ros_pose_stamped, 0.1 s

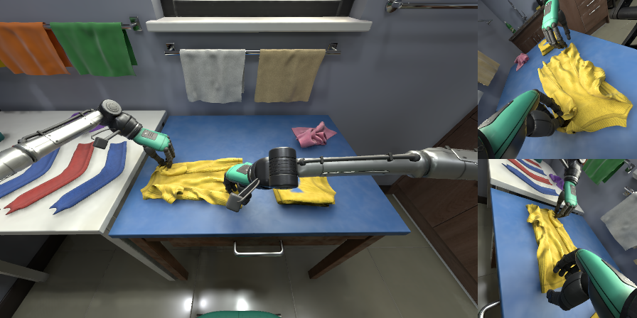R 453 3 792, 0 1 -100, 74 67 0, 35, tips 15 22 125, 21 71 126, 4 72 125, -12 72 122, -27 74 109. L 597 262 773, -1 0 -100, -4 100 0, 0, tips 17 -47 124, 23 -62 126, 2 -49 125, -12 -48 122, -28 -50 109. Base. Head 0 33. Camera 182 0 1219, 70 0 -71, 0 -100 0
right_pose: {position: {x: 0.4531, y: 0.0029, z: 0.7924}, orientation: {x: -0.406, y: -0.914, z: -0.003, w: 0.001}}
right_gripper: {position: 0.0348}
right_thumb: {thumb_x: 0.0149, thumb_y: 0.0219, thumb_z: 0.1246}
right_index: {index_x: 0.0207, index_y: 0.0714, index_z: 0.1258}
right_middle: {middle_x: 0.0038, middle_y: 0.0720, middle_z: 0.1254}
right_ring: {ring_x: -0.0124, ring_y: 0.0715, ring_z: 0.1219}
right_little: {little_x: -0.0274, little_y: 0.0739, little_z: 0.1090}
left_pose: {position: {x: 0.5966, y: 0.2624, z: 0.7730}, orientation: {x: 0.019, y: -1.000, z: -0.001, w: 0.004}}
left_gripper: {position: 0.0000}
left_thumb: {thumb_x: 0.0170, thumb_y: -0.0473, thumb_z: 0.1236}
left_index: {index_x: 0.0227, index_y: -0.0615, index_z: 0.1263}
left_middle: {middle_x: 0.0018, middle_y: -0.0489, middle_z: 0.1250}
left_ring: {ring_x: -0.0125, ring_y: -0.0482, ring_z: 0.1218}
left_little: {little_x: -0.0277, little_y: -0.0500, little_z: 0.1089}
base: {forward: 0.0000, left: 0.0000, turn_left: 0.000}
head: {pan: -0.001, tilt: 0.577}

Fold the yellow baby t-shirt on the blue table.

right_pose: {position: {x: 0.4534, y: 0.0039, z: 0.7900}, orientation: {x: -0.405, y: -0.914, z: -0.003, w: 0.001}}
right_gripper: {position: 0.0347}
right_thumb: {thumb_x: 0.0147, thumb_y: 0.0212, thumb_z: 0.1245}
right_index: {index_x: 0.0207, index_y: 0.0713, index_z: 0.1258}
right_middle: {middle_x: 0.0044, middle_y: 0.0717, middle_z: 0.1257}
right_ring: {ring_x: -0.0120, ring_y: 0.0713, ring_z: 0.1213}
right_little: {little_x: -0.0279, little_y: 0.0731, little_z: 0.1097}
left_pose: {position: {x: 0.5965, y: 0.2621, z: 0.7726}, orientation: {x: 0.019, y: -1.000, z: -0.002, w: 0.004}}
left_thumb: {thumb_x: 0.0202, thumb_y: -0.0801, thumb_z: 0.1033}
left_index: {index_x: 0.0201, index_y: -0.0388, index_z: 0.1172}
left_middle: {middle_x: 0.0045, middle_y: -0.0398, middle_z: 0.1198}
left_ring: {ring_x: -0.0124, ring_y: -0.0487, ring_z: 0.1218}
left_little: {little_x: -0.0276, little_y: -0.0505, little_z: 0.1089}
base: {forward: 0.0000, left: 0.0001, turn_left: 0.000}
